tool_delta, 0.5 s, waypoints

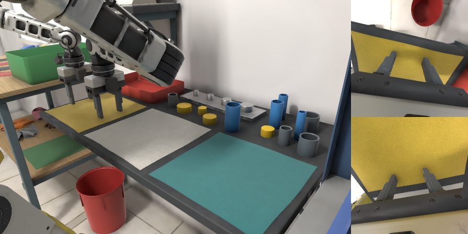R -222 315 773, 0 100 0, 70 0 71, 60. L -357 315 906, 0 100 0, 70 1 71, 60. Base. Camera 335, -2 41 91, 100 4 0

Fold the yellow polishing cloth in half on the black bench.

R500501510500500500500 L500500511499500500500 B500500500
